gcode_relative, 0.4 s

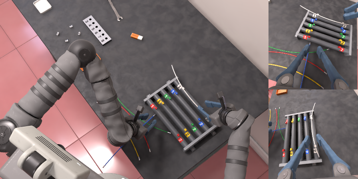R 623 -210 98, 21 64 -74, 95 -31 0, 24. L 442 -42 81, 65 -8 -76, -13 -99 0, 29. Camera 39 -349 1539, 30 28 -91, 58 -81 -6

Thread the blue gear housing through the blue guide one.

T2 G91 G1 X-6.8 Y13.0 Z-25.9 A0.9 B6.9 C-2.3 S20.9
